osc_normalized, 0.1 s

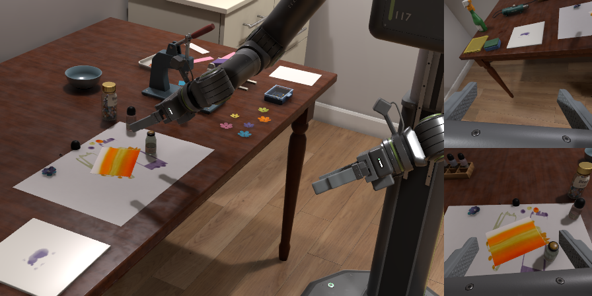R 346 -579 139, 7 -82 -57, -100 -8 0, 110. L 590 -48 261, 39 -77 -50, -89 -20 -40, 110. Camera 1652 285 912, -78 -40 -48, -48 88 6

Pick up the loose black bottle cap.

[0.000, 0.000, -0.020, 0.000, 0.000, 0.000, -1.00, -0.001, 0.000, -0.014, 0.000, 0.000, 0.000, -1.00]
